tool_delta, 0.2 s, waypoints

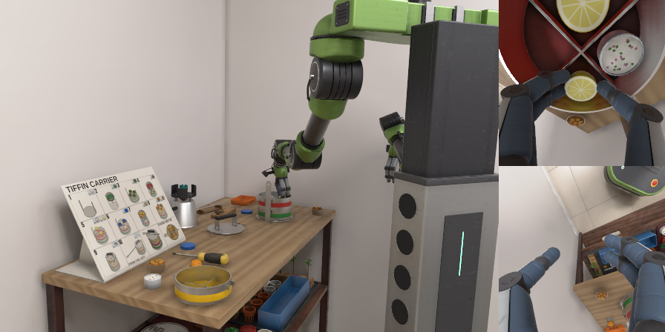R 602 311 1747, 0 100 0, -69 0 -72, 56, tips 0 -37 145, 12 36 146, -12 36 147. L 154 426 1892, 12 99 3, -28 0 96, 36, tips 0 28 145, 12 -23 145, -12 -28 147. Base. Camera 1342, 0 15 99, 100 -2 0

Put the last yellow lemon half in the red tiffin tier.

R500500500500500500501t500500500i500500501m500501500 L500500502500500500503t500502500i500498500m500498500 B500500500
